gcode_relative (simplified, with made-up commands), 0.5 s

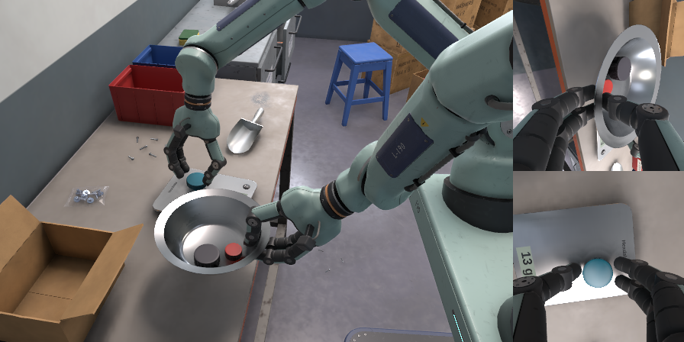R 707 -260 59, 10 14 -98, 92 -40 4, 49, tips 0 -37 176, 15 32 177, -15 37 178. L 534 6 115, 68 -12 -73, 71 -13 69, 0, tips 0 12 176, 15 -8 177, -15 -8 178. Camera 503 532 707, 5 -78 -62, -100 -7 0

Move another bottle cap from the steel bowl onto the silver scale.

T1 G91 G1 X-12.9 Y45.1 Z90.3 A0.0 B0.4 C0.5 S56.0
T1 M100 (thumb) 0.0 1.2 0.0
T1 M100 (index) 0.0 2.1 1.0
T1 M100 (middle) 0.0 -1.9 0.0
T2 G91 G1 X0.0 Y0.0 Z0.0 A0.0 B0.0 C0.0 S0.1
